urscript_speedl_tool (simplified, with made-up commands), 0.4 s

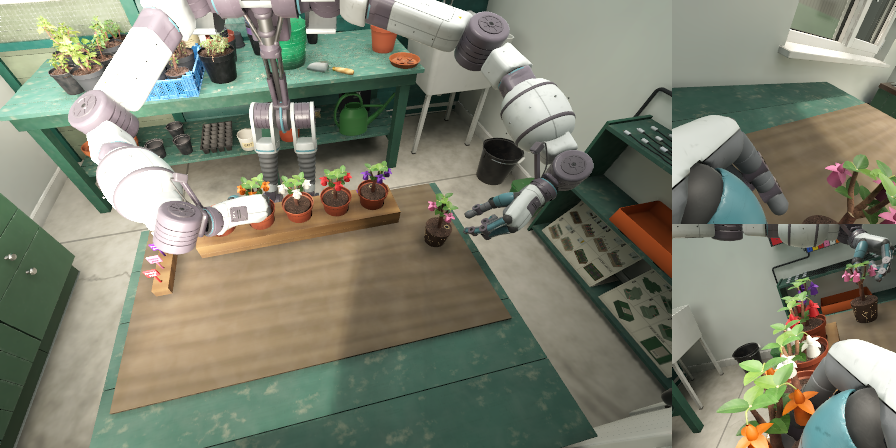R -223 596 580, -7 65 76, 100 1 9, 0, tips 23 45 153, 25 71 155, 9 56 78. L 356 624 530, -72 65 24, 31 -1 95, 21, tips 21 -29 154, 22 -87 155, 9 -54 93. Base. Camera 733, -1 76 64, 100 1 0

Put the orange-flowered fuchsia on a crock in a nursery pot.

right: speedl(in_tool([-0.018, -0.001, 0.016, 0.00, 0.01, 0.00]), a=5)
right: rq_move(255)
right: set_thumb([-0.006, -0.026, 0.007])
right: set_index([-0.004, 0.026, 0.007])
right: set_middle([0.000, 0.000, 0.000])
left: speedl(in_tool([0.000, 0.000, 0.000, 0.00, 0.00, 0.00]), a=5)
left: rq_move(210)
left: set_thumb([0.000, 0.000, 0.000])
left: set_index([0.000, 0.000, 0.000])
left: set_middle([0.000, 0.000, 0.000])
set_base([0.000, 0.000, 0.000])
